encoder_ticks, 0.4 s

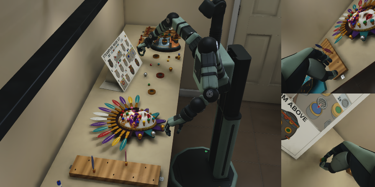R joints 134 56 -39 73 -21 -7 -26, 397 -688 48, 0 -1 -100, 86 -50 1, 5, tips 12 26 104, 13 50 105, 5 37 57, -8 34 50. L joints 159 10 -70 123 -57 -18 -49, 353 436 241, 0 1 -100, -98 18 0, 27, tips 13 -20 104, 18 -58 105, 3 -59 105, -10 -59 102. Torso joints 771. Base. Camera 603 1483 1249, -7 -80 -59, -99 10 -1
3568,2690,1604,2873,1814,1972,1754,5,12,26,104,13,50,105,5,37,57,-8,34,50,3852,2158,1251,3446,1402,1848,1494,27,13,-20,104,18,-58,105,3,-59,105,-10,-59,102,771,0,0,2048

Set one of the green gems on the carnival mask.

3733,2584,1390,3212,1706,2128,1639,0,13,34,103,14,43,104,6,38,54,-8,35,49,3851,2158,1253,3445,1402,1848,1495,26,13,-19,104,18,-59,105,3,-59,105,-10,-59,103,771,0,0,2048
